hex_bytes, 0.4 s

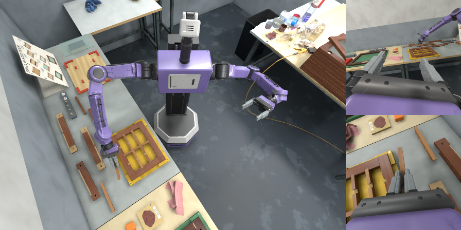R -313 1095 220, 25 71 -66, -93 0 -36, 13. L 458 834 457, -86 7 -50, -46 30 83, 94. Base. Camera 1179, 3 89 46, 100 -3 0

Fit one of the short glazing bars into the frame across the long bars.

7176BE6E855F808A99FFF800800800800800800000800800800
